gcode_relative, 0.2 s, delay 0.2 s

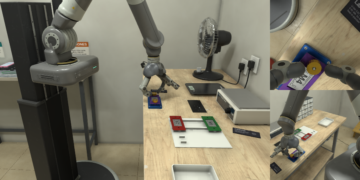R 447 207 35, 4 5 -100, 61 79 6, 32, tips 0 -29 158, 30 125 157, 0 26 160, -30 125 157. Camera 705 -758 459, -33 87 -38, 94 35 -1

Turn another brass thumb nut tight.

G91 G1 X-1.2 Y0.3 Z0.2 A0.5 B-0.1 C22.8 S31.7
